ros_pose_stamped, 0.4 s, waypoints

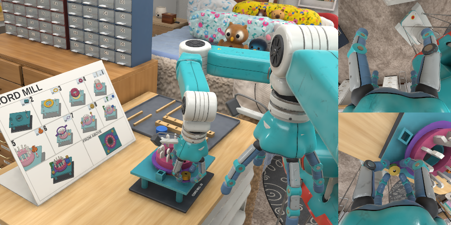R 379 -167 833, 4 -17 -98, -73 -67 9, 33, tips 0 -23 123, 24 0 123, 0 24 123, -24 0 124. L 304 160 1045, 0 0 -100, 0 -100 0, 126, tips 0 73 123, 73 0 123, 0 -73 123, -73 0 123. Base. Camera 520 581 1380, -10 -89 -44, -99 9 5
right_pose: {position: {x: 0.3790, y: -0.1669, z: 0.8328}, orientation: {x: 0.913, y: -0.398, z: 0.054, w: 0.070}}
right_gripper: {position: 0.0335}
right_thumb: {thumb_x: 0.0000, thumb_y: -0.0233, thumb_z: 0.1234}
right_index: {index_x: 0.0236, index_y: 0.0000, index_z: 0.1233}
right_middle: {middle_x: 0.0000, middle_y: 0.0236, middle_z: 0.1234}
right_ring: {ring_x: -0.0237, ring_y: 0.0000, ring_z: 0.1237}
left_pose: {position: {x: 0.3037, y: 0.1600, z: 1.0447}, orientation: {x: -1.000, y: 0.000, z: 0.001, w: 0.000}}
left_gripper: {position: 0.1261}
left_thumb: {thumb_x: 0.0000, thumb_y: 0.0727, thumb_z: 0.1231}
left_index: {index_x: 0.0728, index_y: 0.0000, index_z: 0.1231}
left_middle: {middle_x: 0.0000, middle_y: -0.0728, middle_z: 0.1231}
left_ring: {ring_x: -0.0728, ring_y: 0.0000, ring_z: 0.1231}
base: {forward: 0.0000, left: 0.0000, turn_left: 0.000}

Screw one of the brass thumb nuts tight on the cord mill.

right_pose: {position: {x: 0.3789, y: -0.1675, z: 0.8324}, orientation: {x: 0.913, y: -0.398, z: 0.054, w: 0.070}}
right_gripper: {position: 0.0201}
right_thumb: {thumb_x: 0.0000, thumb_y: -0.0160, thumb_z: 0.1235}
right_index: {index_x: 0.0165, index_y: 0.0000, index_z: 0.1234}
right_middle: {middle_x: 0.0000, middle_y: 0.0160, middle_z: 0.1235}
right_ring: {ring_x: -0.0153, ring_y: 0.0000, ring_z: 0.1237}
left_pose: {position: {x: 0.3036, y: 0.1596, z: 1.0450}, orientation: {x: -1.000, y: 0.000, z: 0.000, w: 0.000}}
base: {forward: 0.0000, left: -0.0001, turn_left: -0.001}
